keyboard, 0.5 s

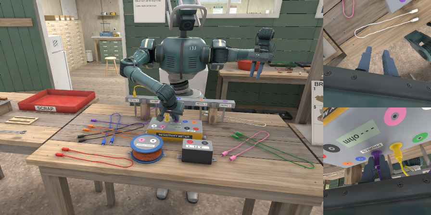R 69 452 922, 25 80 55, -92 0 40, 12. L 497 282 1078, -14 99 -10, -60 0 80, 26. Base. Camera 539, 0 40 92, 100 0 0

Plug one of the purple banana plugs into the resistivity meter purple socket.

R> f11 x12
